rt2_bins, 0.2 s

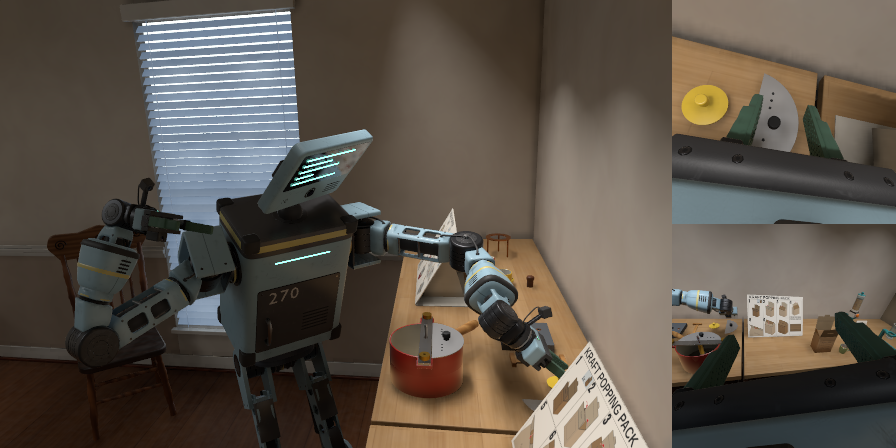R 255 -320 525, 81 58 -7, 57 -74 35, 110. L 684 421 118, 48 59 -65, 77 -63 0, 48. Base. Camera 1435 -592 838, -85 46 -27, 49 87 -5

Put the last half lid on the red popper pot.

0 128 128 128 128 128 128 0 128 128 106 128 128 128 145 128 128 128
